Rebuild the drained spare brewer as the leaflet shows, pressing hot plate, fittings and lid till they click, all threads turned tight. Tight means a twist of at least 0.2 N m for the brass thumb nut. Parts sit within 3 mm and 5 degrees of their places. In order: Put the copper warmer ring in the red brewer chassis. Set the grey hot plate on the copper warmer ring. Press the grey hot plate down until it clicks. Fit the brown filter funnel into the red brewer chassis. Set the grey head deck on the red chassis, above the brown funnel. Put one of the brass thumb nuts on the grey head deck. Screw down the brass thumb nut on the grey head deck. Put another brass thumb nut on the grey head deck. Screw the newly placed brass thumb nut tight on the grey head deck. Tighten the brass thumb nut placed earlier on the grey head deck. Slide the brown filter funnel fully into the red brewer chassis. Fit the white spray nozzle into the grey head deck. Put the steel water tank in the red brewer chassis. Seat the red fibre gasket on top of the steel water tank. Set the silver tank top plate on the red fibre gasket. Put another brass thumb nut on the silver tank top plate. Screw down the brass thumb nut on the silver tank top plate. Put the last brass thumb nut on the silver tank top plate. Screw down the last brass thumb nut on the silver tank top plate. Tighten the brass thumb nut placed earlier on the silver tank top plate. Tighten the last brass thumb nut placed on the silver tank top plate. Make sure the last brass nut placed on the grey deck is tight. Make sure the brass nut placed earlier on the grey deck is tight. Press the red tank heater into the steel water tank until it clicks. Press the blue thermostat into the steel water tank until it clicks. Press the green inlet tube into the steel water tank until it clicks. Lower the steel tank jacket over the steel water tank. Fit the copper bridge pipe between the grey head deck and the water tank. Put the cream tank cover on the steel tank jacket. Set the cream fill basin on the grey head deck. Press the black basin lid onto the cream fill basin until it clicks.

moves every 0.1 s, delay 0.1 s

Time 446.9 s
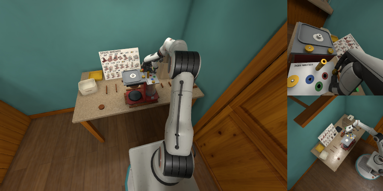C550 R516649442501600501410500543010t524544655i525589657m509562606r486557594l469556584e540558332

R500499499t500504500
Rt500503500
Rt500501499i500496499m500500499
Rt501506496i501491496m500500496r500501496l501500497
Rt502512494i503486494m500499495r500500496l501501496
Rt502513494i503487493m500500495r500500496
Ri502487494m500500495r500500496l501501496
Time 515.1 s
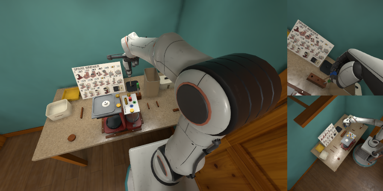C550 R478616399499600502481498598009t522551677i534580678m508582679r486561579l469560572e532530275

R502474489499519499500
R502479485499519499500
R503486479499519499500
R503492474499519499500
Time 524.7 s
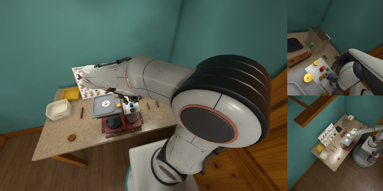C550 R482633351501600499588499548028t522542676i534591678m509591678r486557592l469556581e530530272

R501488500r500500502l501500502
R501481503500498501500i500501500
R502477509500497501500l500499502
R504476518500496500500
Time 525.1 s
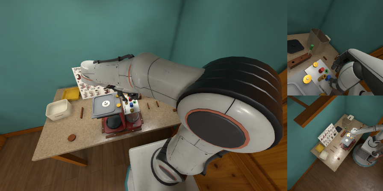C550 R482628352501600499587500549034t521539676i534594678m509594678r486557594l470556583e532530271

R505480528500495500500
R506488539500495500500
R507496546500495500500
R508500550501495500500
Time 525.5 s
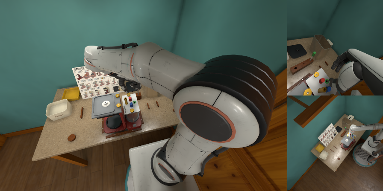C550 R484620366501600498583500556034t521539676i534594678m509594678r486557594l469555585e531530273

R508500551502495501500
R508502550502495501500
R508506550502495500500
R508513546502495500500
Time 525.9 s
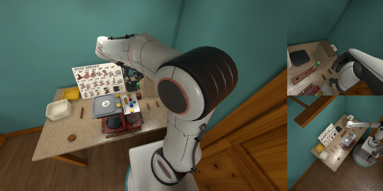C550 R487620388500600498578501562034t521539676i534594678m509594678r486557594l469555585e524532282

R507520543502495501500
R506528537502495501500
R505534531502496500500
R504534524502497501500
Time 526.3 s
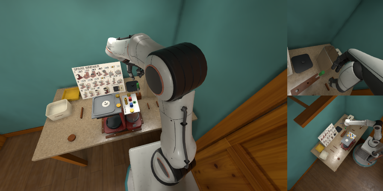C550 R490630406500600498573501568034t522539676i534594678m509594678r486557594l469555585e519535294

R503530516502498501500
R502522508
R501515502502499500500
R500507500
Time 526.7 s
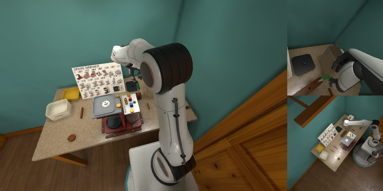C550 R490642412500600499571501570034t522539676i534594678m509594678r486557594l469555585e516539302

hold
hold
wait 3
R501499498
hold
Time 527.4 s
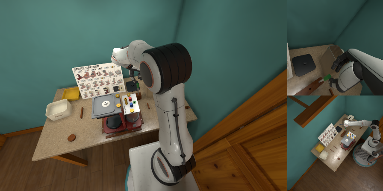C550 R490643413500600500571500570034t522539676i534594678m509594678r486557594l469555585e516539302

hold
hold
R501505499
R501512499
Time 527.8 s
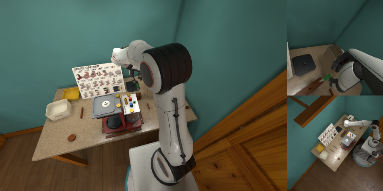C550 R490643412500600500571500570034t522539676i534594678m509594678r486557594l469555585e516539302

R501519499
R501520499
R501517499
R501512499
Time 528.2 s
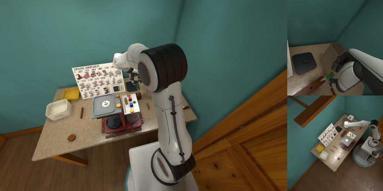C550 R490651412500600500571500570034t522539676i534594678m509594678r486557594l469555585e515540305

R501508499
R501506499
hold
hold
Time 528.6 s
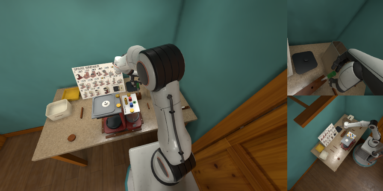C550 R490655412500600500571500570034t522539676i534594678m509594678r486557594l469555585e514541306

hold
R501499499
R501499499500501500500
Rt500505500i500495500m500495500
hold
Ri500495500m500495500
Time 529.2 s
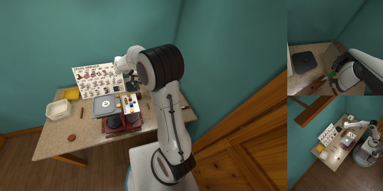C550 R490655412500600500572500570031t522540676i534593678m509593678r486557594l469555585e514541306

Rt500504500i500495500m500495500
Ri500495500m500495500
Rt500504500i500494500m500495500
Rt500504500i500494500m500495500
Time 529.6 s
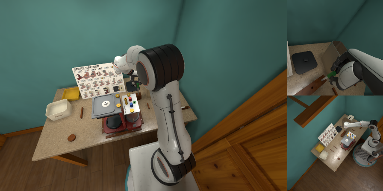C550 R490655412500600500572500570018t522546676i534585678m508586678r486557594l469555585e514541306

Rt500504500i500494500m500495500
Rt500499500i500500499m500495500
Rt500506498i499496498m500498498r500500499
Rt501516495i498492497m500495496r500500496l501501497
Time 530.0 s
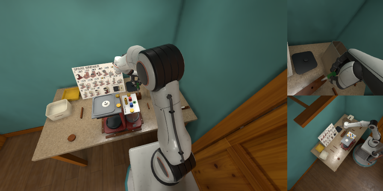C550 R490655412500600500572500570013t522547677i534581679m509581679r486557594l469555585e514541306

Rt502520494i498491497m500494496l501501496
Rm500493497r500500496l501501496
Rt502517495r500500496l501501496
Ri498491497r500500496
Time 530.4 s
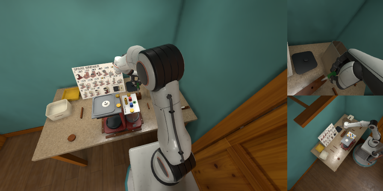C550 R490655412500600500572500570010t521549676i534581678m509581677r486557590l470556581e514541306

Rr500501496l500501497
Rr500501496l500501497
R501498499
R501495499m499492497r499501496l500501497
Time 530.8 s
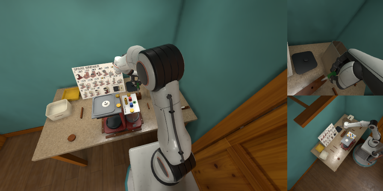C550 R490655412500600500572500570010t521549676i534581678m509581678r486558585l470558576e514541306

R501488499
R501479499
R501469499r500502498l500501498
R501460498
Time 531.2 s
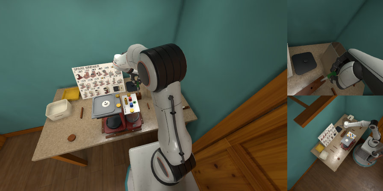C550 R490650412500600500572500570010t521549676i534581678m508581678r486558581l469559573e515540304

R500454494
R500450490t502520494i498490497m500492496r499502499
R500449487t503522492i498489496m500491495
R500448484t503524492i497488496m500489495
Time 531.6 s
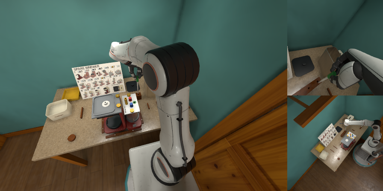C550 R490631410500600500572500570010t521549676i534581678m508581678r486561579l469560572e519536297

R500447482
R500445481
R500447481i498487495
R499447481
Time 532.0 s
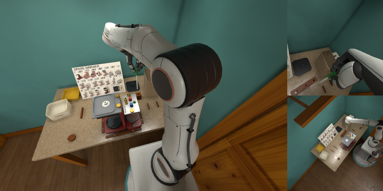C550 R490609403500600501572499570010t522550676i534581678m509581678r485561579l469560572e523533288

R499448481
R500448480
R500455476
R499467469
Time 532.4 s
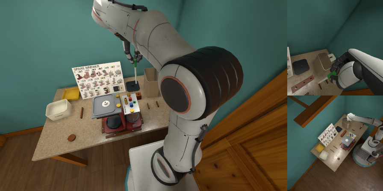C550 R490586394500600501572499570009t522550676i535580678m509581678r485561579l469560572e526531281

R498483462
R499500457
R499516455
R500528455
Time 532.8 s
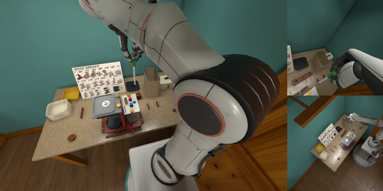C550 R489578379500600501572499570009t522550676i535580678m509581678r485561579l469560572e532530272

R500533460
R500532467
R500526477
R500519487
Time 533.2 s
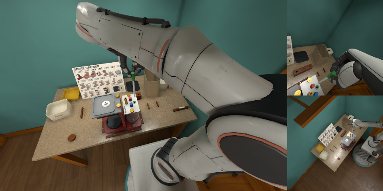C550 R488591362500600501572499570009t522550676i535580678m509581678r485561579l469560572e541531262

R500510494
R500504498
hold
hold
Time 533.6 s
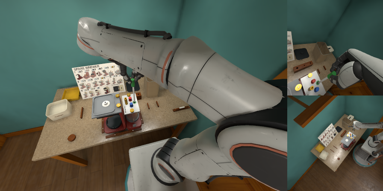C550 R488596358500600500572500570009t522550676i535580678m509581678r485561579l469560572e543531261

hold
hold
Rt504524492
R501500501
hold
